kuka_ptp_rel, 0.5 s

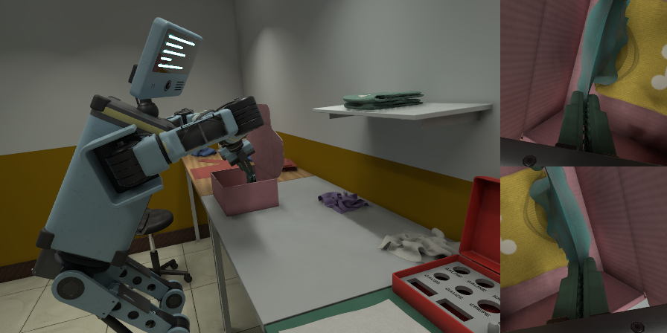R joints 136 2 -102 100 78 -74 14, 488 86 137, 41 9 -91, 91 -6 41, 3. L joints 132 53 -100 129 72 -75 -10, 486 194 137, 42 -8 -91, -91 -3 -42, 4. Torso joints 357. Base. Camera 152 -1118 466, 26 94 -24, 95 -29 -10

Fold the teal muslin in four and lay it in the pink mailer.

R: PTP_REL {A1 -5.13, A2 0.48, A3 1.07, A4 -1.31, A5 7.41, A6 0.69, A7 -4.41}
R: GRIP(5.1)
L: PTP_REL {A1 -3.23, A2 -0.45, A3 -0.75, A4 -1.68, A5 8.69, A6 -0.95, A7 -3.72}
L: GRIP(5.5)
SET_torso({t1 -1.1})
